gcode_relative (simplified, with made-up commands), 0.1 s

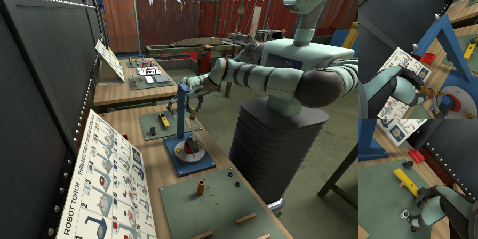R 491 -360 58, 0 0 -100, 100 2 0, 29, tips 13 18 104, 20 60 105, 6 60 105. L 519 7 272, -1 -2 -100, -96 27 0, 18, tips 13 -24 104, 20 -54 105, 6 -55 105. Base. Camera 781 569 624, -28 -79 -55, -95 32 1

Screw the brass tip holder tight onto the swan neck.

T1 G91 G1 X0.0 Y0.0 Z0.0 A0.0 B0.0 C0.0 S29.3
T2 G91 G1 X0.4 Y0.1 Z-0.1 A0.0 B0.2 C11.6 S18.6
